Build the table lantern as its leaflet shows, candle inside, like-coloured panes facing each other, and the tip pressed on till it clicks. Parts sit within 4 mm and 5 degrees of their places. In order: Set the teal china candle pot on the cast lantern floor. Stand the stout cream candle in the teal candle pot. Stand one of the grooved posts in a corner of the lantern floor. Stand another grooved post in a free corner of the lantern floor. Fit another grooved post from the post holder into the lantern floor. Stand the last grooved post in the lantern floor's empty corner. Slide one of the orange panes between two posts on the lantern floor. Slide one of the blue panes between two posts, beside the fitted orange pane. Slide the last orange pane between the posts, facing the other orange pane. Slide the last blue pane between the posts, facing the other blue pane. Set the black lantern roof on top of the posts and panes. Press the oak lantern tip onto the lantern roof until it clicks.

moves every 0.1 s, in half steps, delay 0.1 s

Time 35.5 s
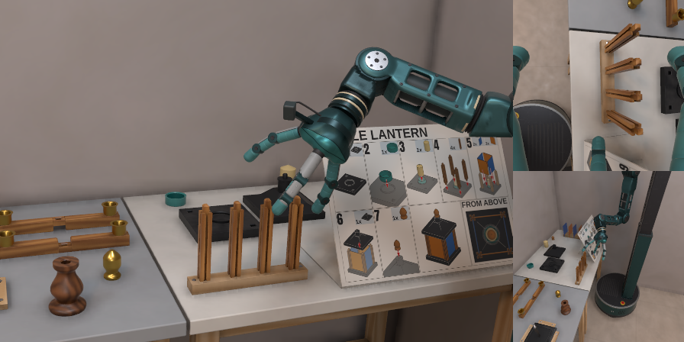C518 R516593514444583506511500599148t500416653i573542653m427542653e613556510

hold
R503492510500502500500t500506500i495497500m505497500
R508480523500504500500t500512500i490494500m510494500
R516466545501508498500t500511500i490494500m510494500
R523456565500512497500t500509500i491495500m509495500
R527448580498516499500t500506500i491495500m509495500
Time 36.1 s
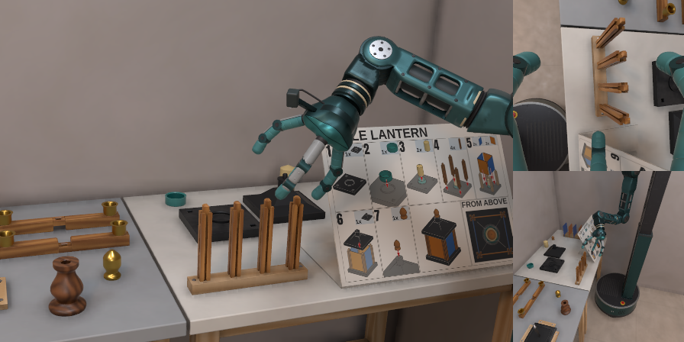C518 R519587523445583509516500599125t500429653i561535653m439535653e613556511

R527444583497520500500t500505500i491495500m509495500
R526438582499524502500t500505500i492495500m508495500
R524432578498530503500t500507500i497498500m503498500
R522432577496536505500t500508500i497498500m503498500
R519436582498538503500t500499500i496498500m504498500
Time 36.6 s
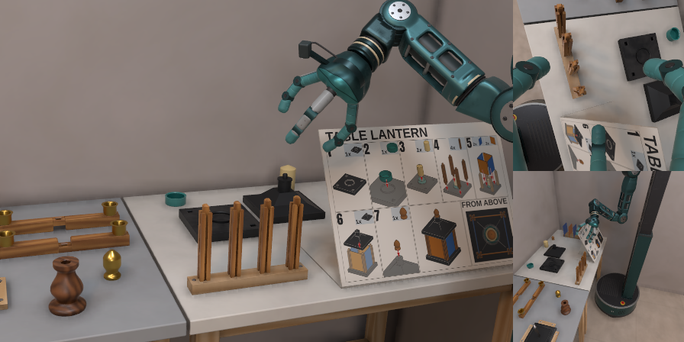C518 R526570545446582519539504592104t500439653i552530653m448530653e609556514

R518448586502534501500t500502500i490494499m510494499
R520460593503530500500i500500499m500500499
R522472597504524495500t500504500i499499500m501499500
R522478597503520492500i505503500m495503500
R519486582502514494500
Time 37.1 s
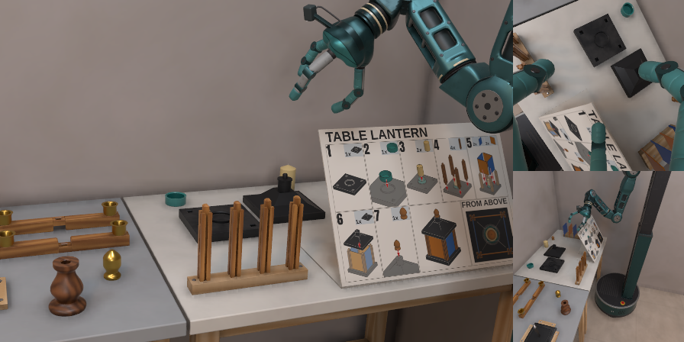C518 R531560569454583533561502579096t500441653i548528652m452528652e602554525

R515494559502510497500
R512500534502506497500
R505500514
hold
hold
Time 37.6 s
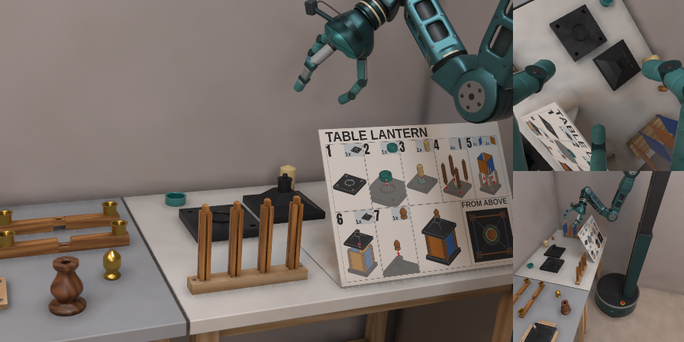C518 R534559578458583536565500576100t500442653i550529652m450529652e600552529

hold
B500500502
B500500508
B501500517
B501500525
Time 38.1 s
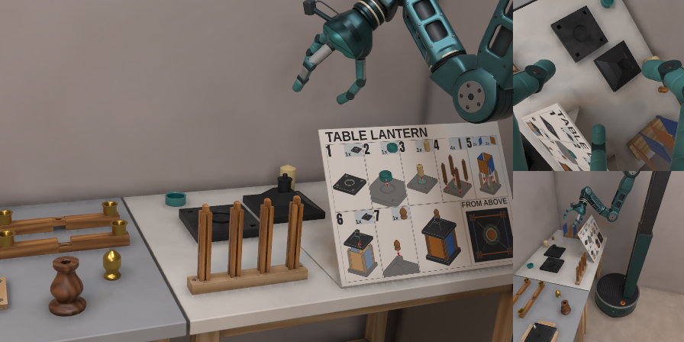C518 R532559576457583535563500578100t500442653i551529652m449529652e599553529

R498500499 B501500533
B502500541
B503500548
R499500499 B502500554
B502500561
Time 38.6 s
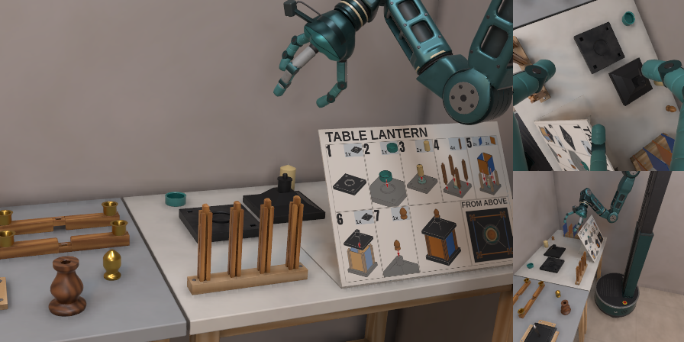C518 R519559562452583528550500587100t500442653i551529652m449529652e593553526

B503500567
B503500571
B503500575
B504500579
B504500583
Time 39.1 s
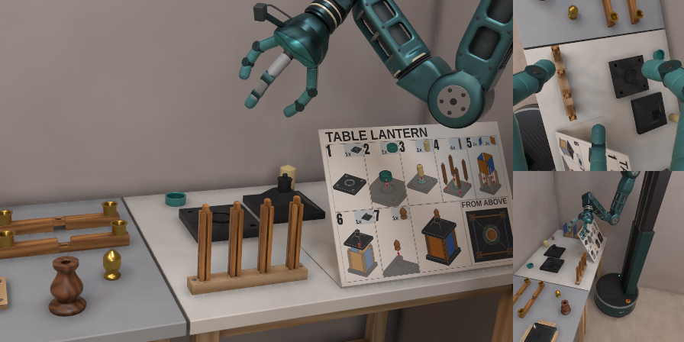C518 R503559534446583514526500597100t500442653i551529652m449529652e584553519

R499500498 B504500585
B503500585
B504500586
B504500586
B504500585
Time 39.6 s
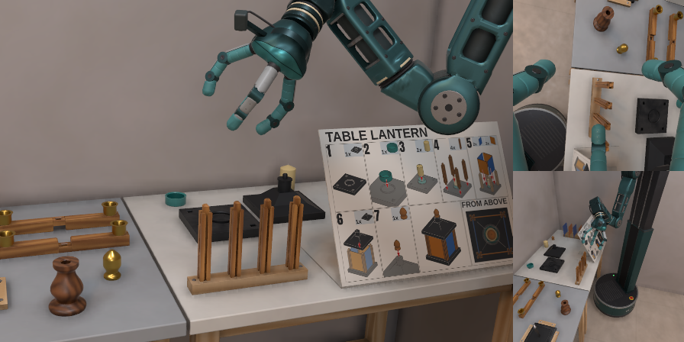C518 R495559497445583497495500600100t500442653i551529652m449529652e577553508

B503500583
B503500580
B504500576
B504500571
R500500502 B503500567
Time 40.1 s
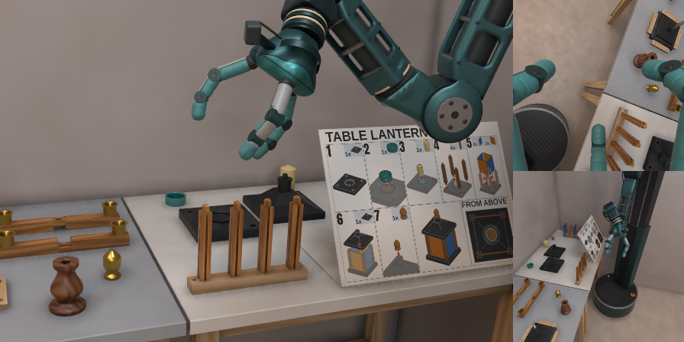C518 R497559463448583482466500594100t500442653i551529652m449529652e573553496

B502500561
B502500554
B502500547
B502500540
R499500502 B502500532
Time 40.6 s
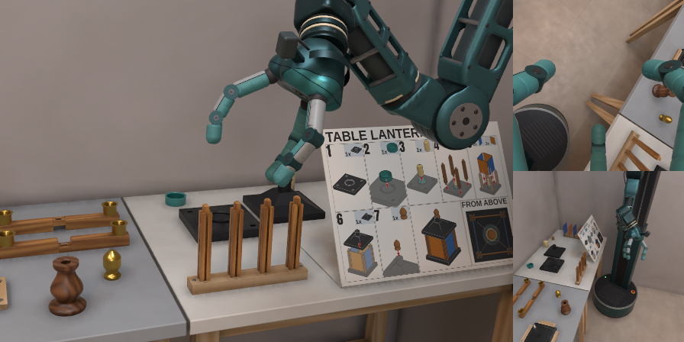C518 R505559441452583472449500586100t500442653i551529652m449529652e572553488

B502500524
B501500516
R499500502 B500500508
B500500500
B502500492
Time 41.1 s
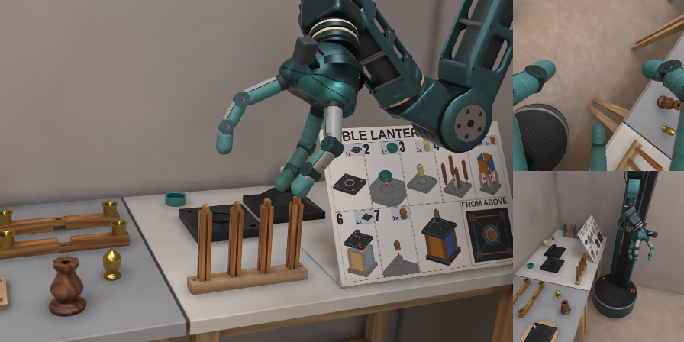C518 R507559436454583469445500583100t500442653i551529652m449529652e572553486

B505500483
B507500475
R495502502 B509500468
B511500461
B513499454
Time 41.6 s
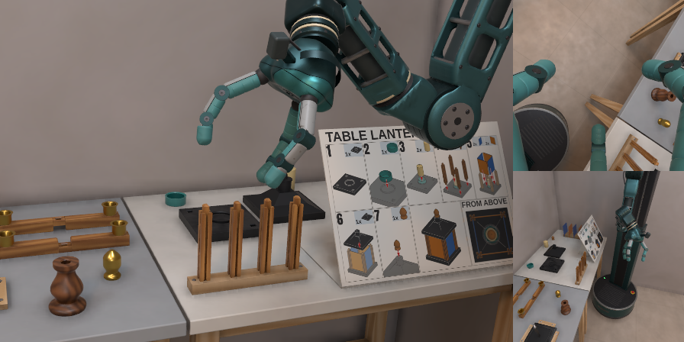C518 R498559446451583474453500588100t500442653i551529652m449529652e568553490

R499498502 B515499448
B516499442
B518499437
B519499432
B520499427
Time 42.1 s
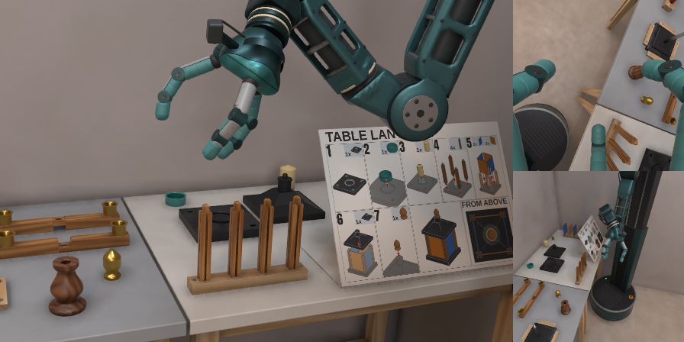C518 R481559474446583485473500596100t500442653i551529652m449529652e559553501

B521498423
B523498420
R500500502 B524498419
B524498417
R500500502500502500500 B524498414
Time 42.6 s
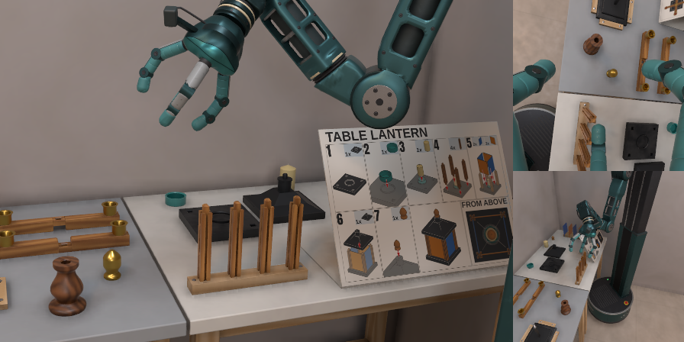C518 R468559515445583502503500600100t500442653i551529652m449529652e551552518

B524498414
B524498414
B523498416
B523498417
B523498419
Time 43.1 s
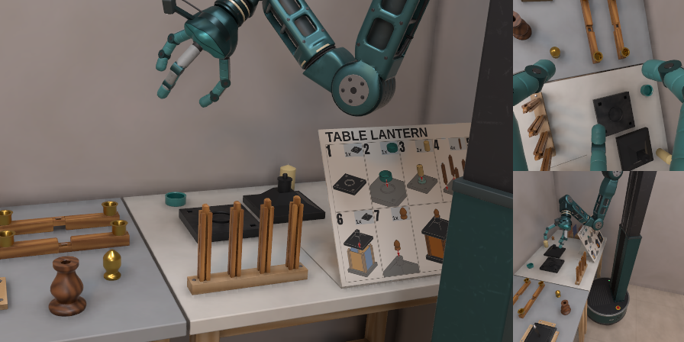C518 R469559561448583519534500594100t500442653i551529652m449529652e549553538

R500500500 B522498423
B521498427
B519498431
B518498436
B517498441
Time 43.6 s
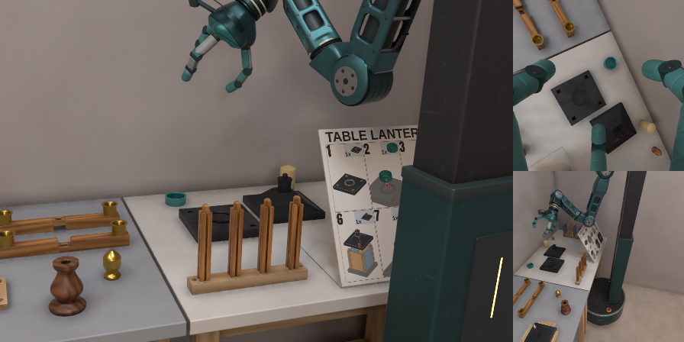C518 R481559598455583532558500581100t500442653i551529652m449529652e551553555

B515498447
B513499454
R500500497 B511499460
B509499466
B507499473
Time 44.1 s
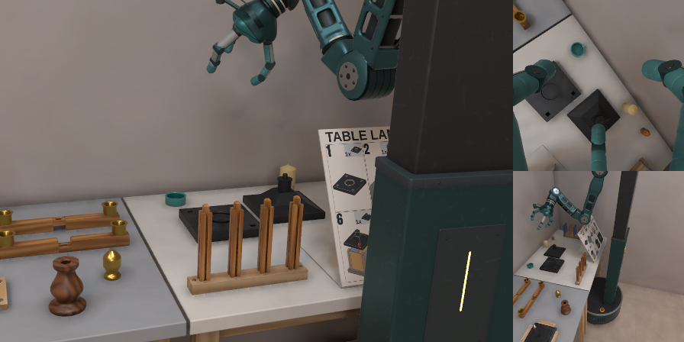C518 R493559618461583539571500571100t500442653i551529652m449529652e555553564

B505499481
R498500499500498500500 B503499489
hold
hold
R499498497
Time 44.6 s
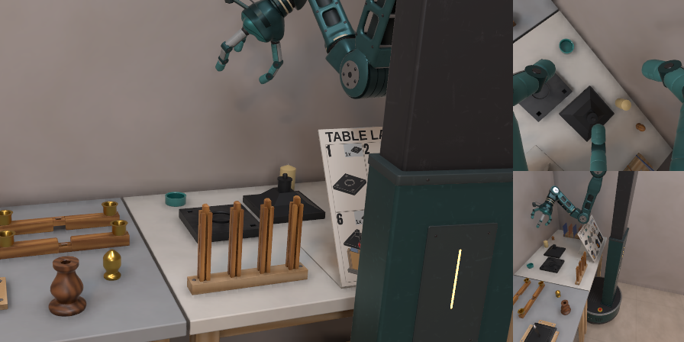C518 R496559623462583540572500569100t500442653i551529652m449529652e556553567

hold
R500500500
hold
hold
hold
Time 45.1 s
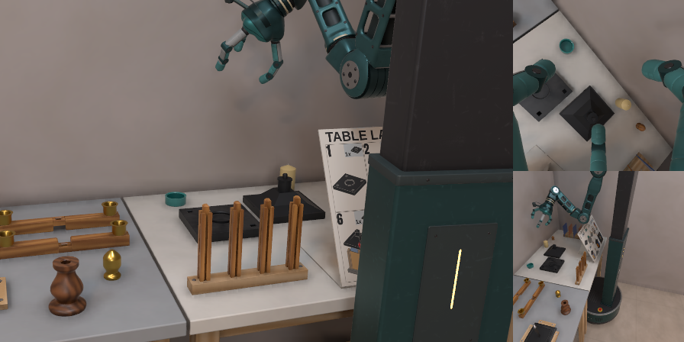C518 R496559622462583540573500569100t500442653i551529652m449529652e556553567

hold
R489514503501498498500t500504499i496498500m504498500 B500500500
R474532508503496499500t500510499i491495500m509495500
R457550514504492500500t500511500i489494500m511494500
R445564519505486499500t500501500i498499500m502499500
R438572522506480497500t500504500i493496500m507496500
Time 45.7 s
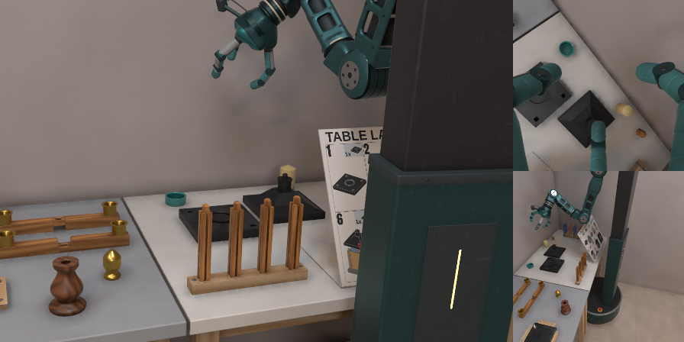C518 R489567624461583540570498572080t500452652i542524652m458524652e554552566

R436576522505476496500t500504500i497498500m503498500
R435576520507478492500t500504500i495497500m505497500
R436578518510482487500i499500500m501500500
R436578513513486487500t500501500
R436578513514490485500
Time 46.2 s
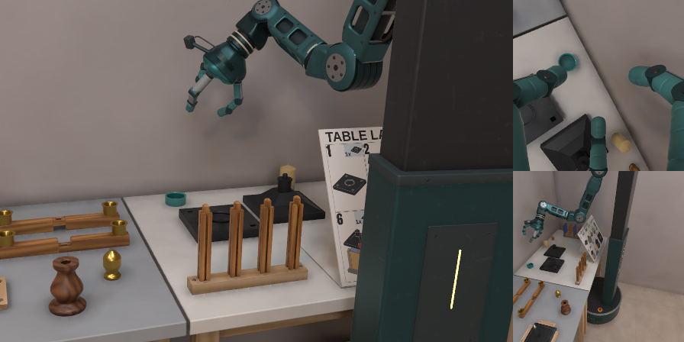C518 R472588630460583539555488583073t500454652i538522652m462522652e545549572

R441578514515492486500
R446574512514494488500
R458558508511496490500
R472540504508498495500
R487520502505498499500
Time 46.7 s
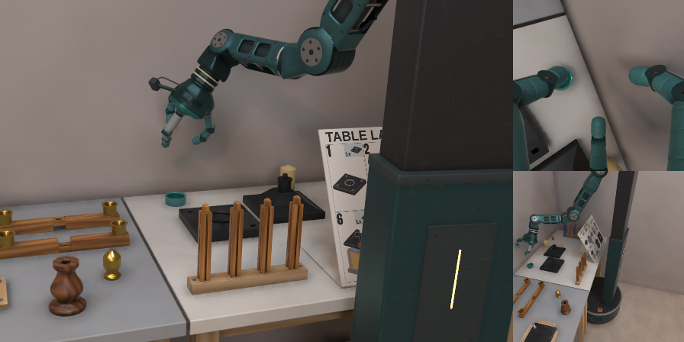C518 R459606633467582546548472583072t500455652i539522652m461522652e534543577

hold
hold
hold
R502502501
R500510500e499508502
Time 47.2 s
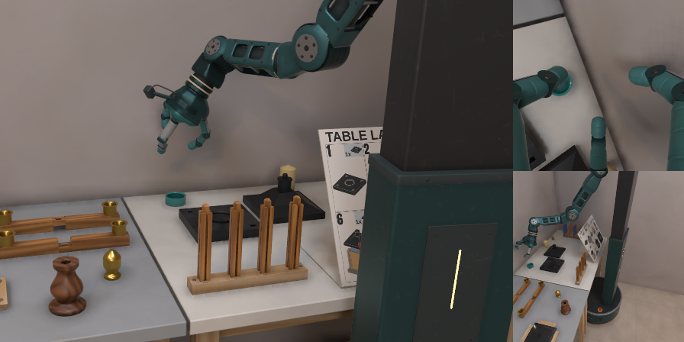C518 R458607633467582547548471583072t500455652i539522652m461522652e534542577

R500526500e499524502
R500540500e499538502
R500550500e498542503
R500550500e498540503
R500546500e499540502
